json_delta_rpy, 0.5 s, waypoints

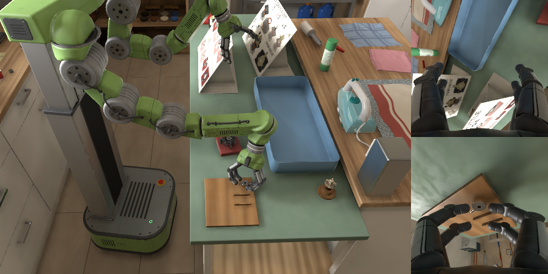R 587 -257 28, -18 -38 -91, 91 -42 0, 29, tips 18 -23 131, 18 22 131, -18 22 130, -18 -23 131. L 537 243 289, 50 5 -87, -72 -53 -45, 126, tips 18 74 147, 18 -74 147, -18 -74 147, -18 74 147. Camera 535 -984 1026, -8 69 -72, 99 12 0

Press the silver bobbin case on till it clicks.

{"right": {"position": {"x": 0.0, "y": 0.0, "z": -0.2}, "rotation": {"roll": 0.0, "pitch": 0.1, "yaw": -0.3}, "grip": 0.13, "thumb": {"thumb_x": 0.0, "thumb_y": 7.0, "thumb_z": 0.0}, "index": {"index_x": 0.0, "index_y": -6.2, "index_z": 0.0}, "middle": {"middle_x": 0.0, "middle_y": -6.0, "middle_z": 0.0}, "ring": {"ring_x": 0.0, "ring_y": 6.0, "ring_z": 0.0}}, "left": {"position": {"x": 0.0, "y": 0.0, "z": 0.3}, "rotation": {"roll": -0.4, "pitch": 0.7, "yaw": 0.2}}}
